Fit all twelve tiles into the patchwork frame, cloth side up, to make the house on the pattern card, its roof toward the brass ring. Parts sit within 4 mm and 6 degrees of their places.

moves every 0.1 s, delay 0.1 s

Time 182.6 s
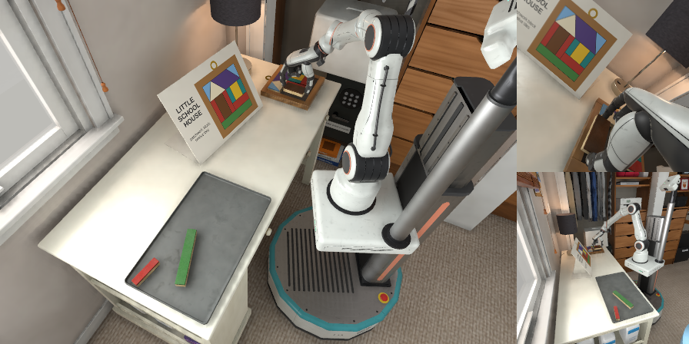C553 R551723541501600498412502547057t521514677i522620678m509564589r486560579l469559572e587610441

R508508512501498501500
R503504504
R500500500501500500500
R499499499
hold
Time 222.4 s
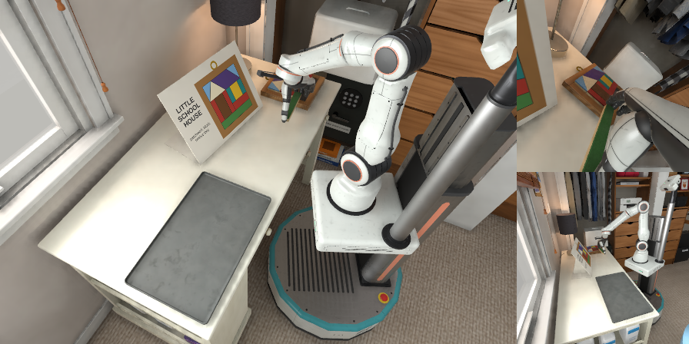C553 R545726515503600497537502593136t522470667i530666667m506666669r482656669l460653642e585604413

R526500547502503500500
R526499547502503500500
R527499547503503499500t498504500i499489504
R526501546502503499500
R523502542502503499500
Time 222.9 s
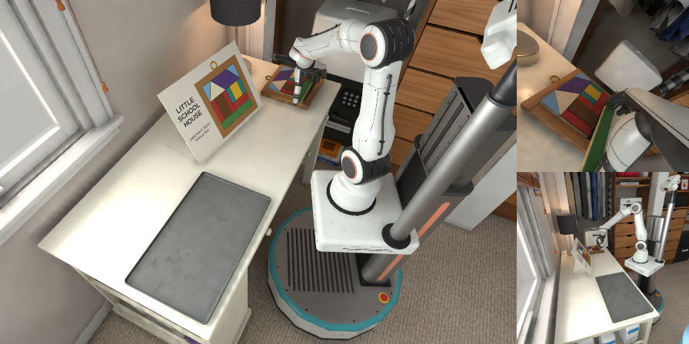C553 R560726540503600497541501591136t522471667i530666667m506666669r482656669l460653642e581606427

R520503536
R514505527
R509507516502501499500
R504504508
hold
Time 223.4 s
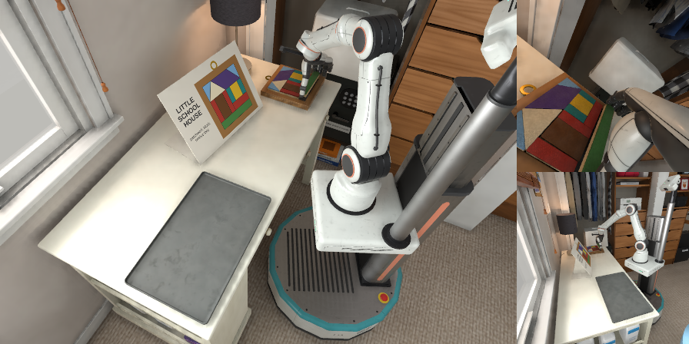C553 R568729555504600498544501590136t523471667i530667667m506666669r482656669l460653642e580610440

hold
Rt496502500m501488503
hold
hold
R500500498
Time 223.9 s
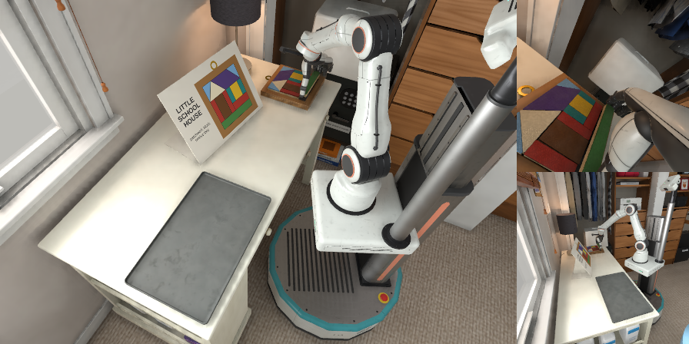C553 R568729555504600499544499590136t521470666i530666667m506666670r482656669l460653642e579610441

hold
R499499498
hold
hold
hold
R502497499501500500500
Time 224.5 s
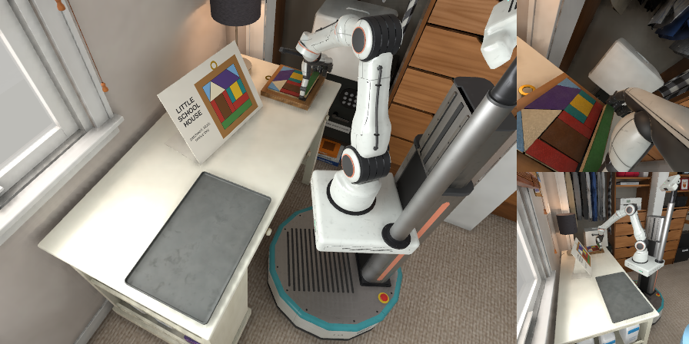C553 R568730555504600499544499590136t521470666i530666667m506666670r482656669l460653642e579610441

R503496499502500499500
R502497498503500498500
R500500498504500498500t499503501i499488505
R500505499
R499509499
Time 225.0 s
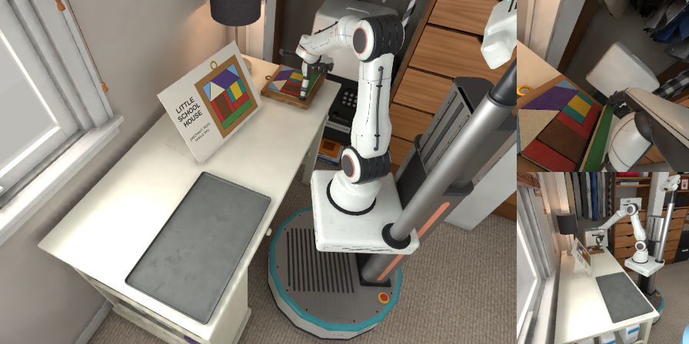C553 R569729555506600504544494590136t522470667i530666667m506666670r482656669l460653642e579610439

R497507500
R496502501
R497500501
Rt496503500
R499502499
